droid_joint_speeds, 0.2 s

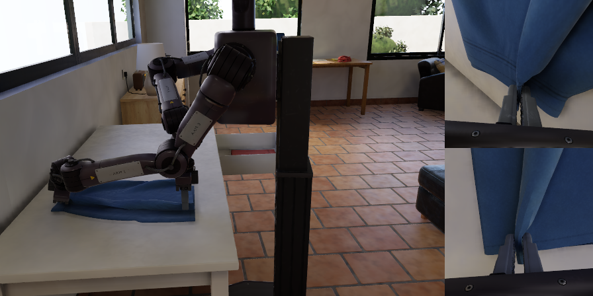R joints 82 -18 -116 95 -67 -10 13, 236 124 209, 0 0 -100, 18 -98 0, 10. L joints 30 -1 11 55 -49 -48 55, 672 101 207, 45 -53 -72, -14 76 -64, 5. Torso joints 760. Base. Camera -30 1231 771, 12 -94 -31, -99 -12 -2

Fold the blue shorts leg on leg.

[-0.02, 0.00, 0.02, -0.01, -0.03, -0.01, -0.01, 0.95, 0.00, 0.00, 0.01, 0.01, -0.01, 0.01, 0.00, 1.00, -0.004, 0.000, 0.000, 0.00]
